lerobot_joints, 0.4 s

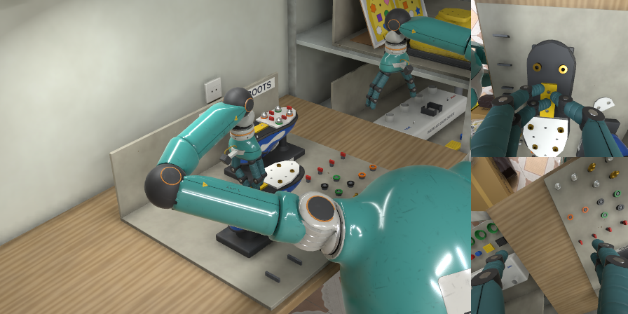R joints 154 76 -103 83 -62 100 127, 542 -275 217, 0 0 -100, 0 100 0, 126, tips 0 -75 146, 12 74 147, -12 74 147. L joints 147 100 -86 126 -56 97 85, 369 262 167, -2 -7 -100, 91 42 -5, 3, tips 0 10 145, 12 -16 147, -12 -4 144. Torso joints 334. Base. Camera -942 798 1076, 81 -31 -50, -38 -92 -5
{"right_j1.pos": 154.1, "right_j2.pos": 75.7, "right_j3.pos": -103.0, "right_j4.pos": 83.1, "right_j5.pos": -61.6, "right_j6.pos": 99.9, "right_j7.pos": 127.0, "right_grip.pos": 100, "right_thumb_x.pos": 0.0, "right_thumb_y.pos": -74.9, "right_thumb_z.pos": 145.6, "right_index_x.pos": 11.5, "right_index_y.pos": 73.6, "right_index_z.pos": 146.7, "right_middle_x.pos": -11.5, "right_middle_y.pos": 73.6, "right_middle_z.pos": 146.7, "left_j1.pos": 146.7, "left_j2.pos": 99.7, "left_j3.pos": -85.6, "left_j4.pos": 126.1, "left_j5.pos": -55.9, "left_j6.pos": 97.2, "left_j7.pos": 84.6, "left_grip.pos": 2, "left_thumb_x.pos": 0.0, "left_thumb_y.pos": 10.0, "left_thumb_z.pos": 144.9, "left_index_x.pos": 11.5, "left_index_y.pos": -15.7, "left_index_z.pos": 147.0, "left_middle_x.pos": -11.5, "left_middle_y.pos": -4.4, "left_middle_z.pos": 144.2, "t1.pos": 333.6, "forward.pos": 0.0, "left.pos": 0.0, "turn_left.pos": 0.0}

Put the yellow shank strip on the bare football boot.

{"right_j1.pos": 154.1, "right_j2.pos": 75.7, "right_j3.pos": -103.0, "right_j4.pos": 83.1, "right_j5.pos": -61.6, "right_j6.pos": 99.9, "right_j7.pos": 127.0, "right_grip.pos": 100, "right_thumb_x.pos": 0.0, "right_thumb_y.pos": -74.9, "right_thumb_z.pos": 145.6, "right_index_x.pos": 11.5, "right_index_y.pos": 73.6, "right_index_z.pos": 146.8, "right_middle_x.pos": -11.5, "right_middle_y.pos": 73.6, "right_middle_z.pos": 146.8, "left_j1.pos": 146.7, "left_j2.pos": 99.7, "left_j3.pos": -85.6, "left_j4.pos": 126.2, "left_j5.pos": -56.0, "left_j6.pos": 97.2, "left_j7.pos": 84.6, "left_grip.pos": 10, "left_thumb_x.pos": 0.0, "left_thumb_y.pos": 16.4, "left_thumb_z.pos": 144.8, "left_index_x.pos": 11.5, "left_index_y.pos": -16.8, "left_index_z.pos": 146.1, "left_middle_x.pos": -11.5, "left_middle_y.pos": -16.1, "left_middle_z.pos": 146.3, "t1.pos": 333.6, "forward.pos": -0.1, "left.pos": 0.1, "turn_left.pos": 0.0}
